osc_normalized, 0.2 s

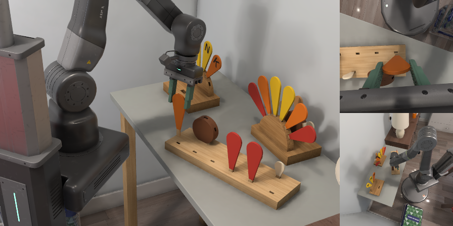R 281 -239 174, -16 5 -99, 30 96 0, 50. Base. Camera -984 -744 934, 79 34 -51, 40 -92 1

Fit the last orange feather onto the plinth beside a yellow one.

[0.185, 0.080, 0.096, 0.009, 0.019, 0.323, 0.27, 0.000, 0.000, 0.000]
